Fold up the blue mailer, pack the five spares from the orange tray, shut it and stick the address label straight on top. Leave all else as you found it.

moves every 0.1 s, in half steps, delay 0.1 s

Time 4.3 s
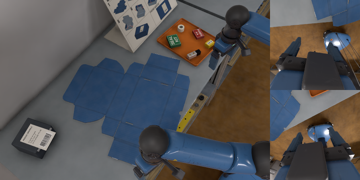C558 R579716421500600500578500563094e653672392 L507716313500600500578500563094e583681308

hold
B501500502
B505501508
B511503516
B516504524
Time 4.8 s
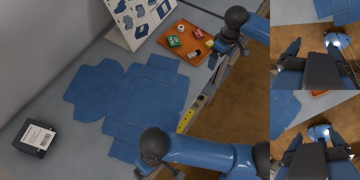C558 R576716420499600500576500565094e649672393 L506716310500600500576500565094e582681307

B521505530
R496502501 B525506536
B528507542
B530508546
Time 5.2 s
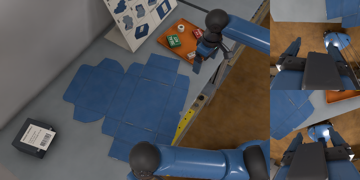C558 R556716415500600500568500573094e633672397 L499717299500600500568500573094e575681304

B533508549
B534508551
B534509552
B533509550
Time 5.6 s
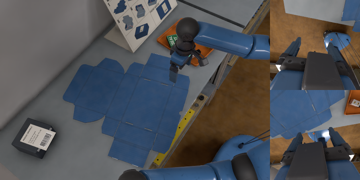C558 R528716403500600500554500584094e609672399 L492716279500600500554500584094e567681298

B532508548
B530508545
B527507541
B523506535
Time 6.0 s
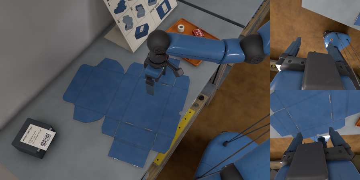C558 R509716392500600500544500590094e588672397 L489717264500600500544500590094e560681292

B518504528
B514503521
L504496501 B509502514
hold
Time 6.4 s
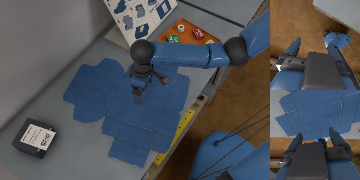C558 R499716385500600500537500593094e578672395 L488717255500600500537500593094e557681288

hold
hold
hold
hold
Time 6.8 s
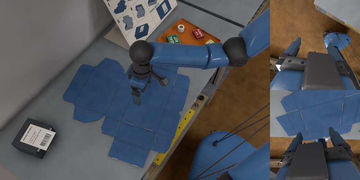C558 R500716385500600500537500593094e578672395 L489716256500600500537500593094e558681288

hold
hold
hold
hold
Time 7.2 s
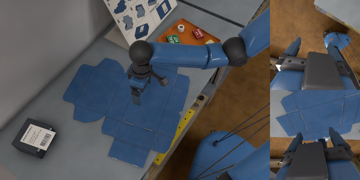C558 R500716385500600500537500593094e578672395 L488717256500600500537500593094e558681288

hold
R500508500e500510500 L500508500e500510500
R500524500e500524500 L500524500e500524500
R500534500e500536500 L500534500e500534500
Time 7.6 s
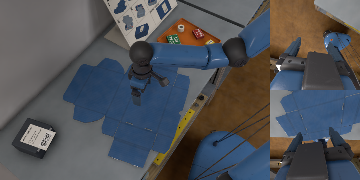C558 R500719385500600500537500593094e578675395 L489719256500600500537500593094e558684288

R500534500e500534500 L500532500e500534500
R500522500e500524500 L500522500e500524500
hold
hold
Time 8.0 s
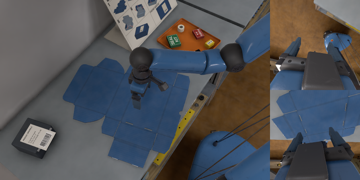C558 R500724385500600500537500593094e578680395 L488724256500600500537500593094e558689288

hold
hold
hold
R508502501500486500466 L500520542503500505460
R516504502502470500500 L499540585505500509460
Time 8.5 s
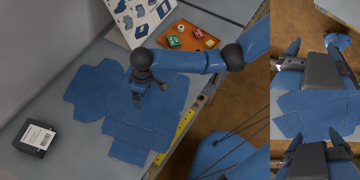C558 R500724385500600500536500593094e578680396 L488725257499600500537500593094e559690290

R522506503502464500500 L501542599502500510460
R528508504502464500500 L501534601502500510500
R530508504502466502500 L500530605502500510460
R532510505502466502500 L500526605502500510460
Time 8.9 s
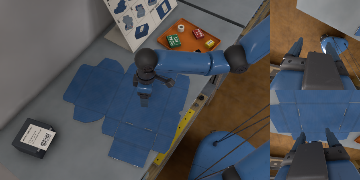C558 R505725385499600501509499600060e584684396 L488733279492600502537501593067e569693298

R532510503502466500500 L500522605505500509460
R534510503502466500500 L502518607505502507460
R534510503502466500500 L502514607507502505469
R534512505502466500500 L502510609508502501500
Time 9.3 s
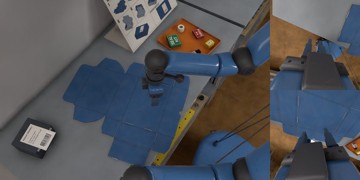C558 R512728386498600502483497598060e592688397 L488738303486599505538501592010e575694302

R534512505502466500500 L503508612510502500500
R534512503502466500500 L503506612512500498500
R534512503502466500500 L504504610515500494500
R536512503502466500500 L503502612517502492500
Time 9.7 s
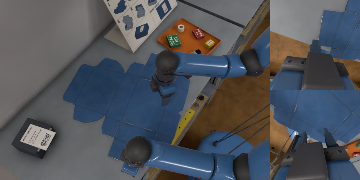C558 R520730387496600503457496590060e600691398 L489740328487598512538494592000e573694306

R536512503502466500500 L505502614520502489500
R534514505502466500500 L505500614520502487500
R534516505502466500500 L505500614522502485500
R534518505502466500500 L505500614525502483500
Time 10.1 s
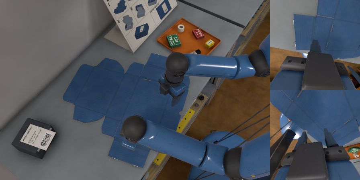C558 R529734388495600503432494573060e609693399 L490741357497596528538475589000e566692311

R532518503502466500500 L503500612525500482500
R530520502502464502500 L503502614527500480500
R530524502502464502500 L505506614530500478500
R528528502502466500500 L504512610530500478500
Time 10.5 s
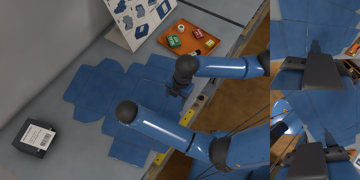C558 R535738389493600503417492555060e618695401 L492742379510589544534455583000e556688319

R522536503502468500500 L502524593527500480500
R516540502502472500500 L499536573525500483500
R508524501502482500500 L498540540515498492500
R502506498 L499538510
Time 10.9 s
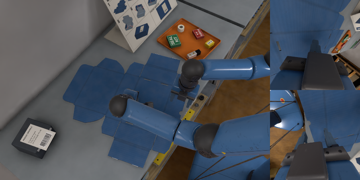C558 R539746390492600503406491533060e622695401 L492750398522577560526436573000e547682325

L500530498502500500500
L503520496
L503520496
L505528497
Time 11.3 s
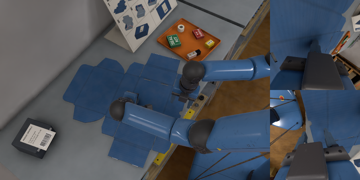C558 R540746389492600503406491533060e622695401 L492753398521576562526435571000e545681326

hold
L505526497
hold
hold
hold
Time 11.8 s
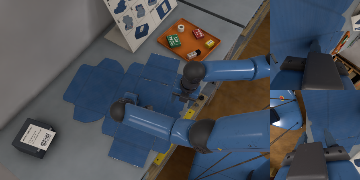C558 R540746389491600503406491533060e623695401 L492754398521575562526434571000e545681326

hold
R491502503
R491502505
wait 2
R493530503 L509532493
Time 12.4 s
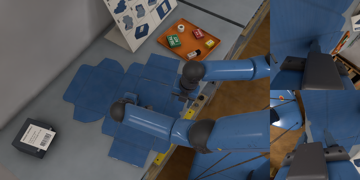C558 R539746389491600503406491533060e622695401 L492754398521575562526434571000e545681326

R491554505500502500500 L511536492
R493546505
R493528503 L513536492
R496514501
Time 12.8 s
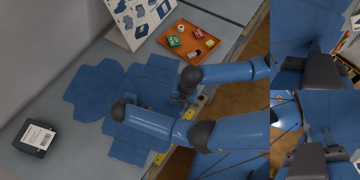C558 R538754390491600503406491534060e621695401 L492754398521575563526434570000e545681326

R493510503
R478510509 L515538492
R464510513 L518538491
R464508513
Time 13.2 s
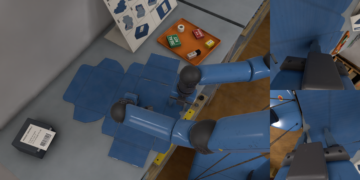C558 R537754391494600503406493534062e618695401 L492754398520575563527434570000e545681326

R474508508
hold
R481508507
R481506507
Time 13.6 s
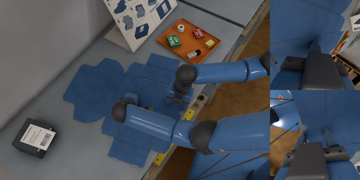C558 R536754391495600502406494533063e617695401 L492754398519575563527434570000e546682325

R481496507
R479486507
R477476507
R474470508
R470464510503500509500
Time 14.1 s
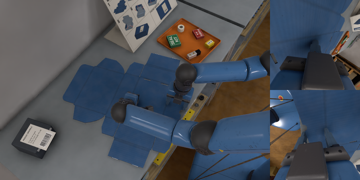C558 R535751391494600502406494534063e617695401 L492754398519575563527434570000e546682325

R464462513502500510500
R457462514504500513507
R459468514506500515500
R496492501507500519500 L516538490
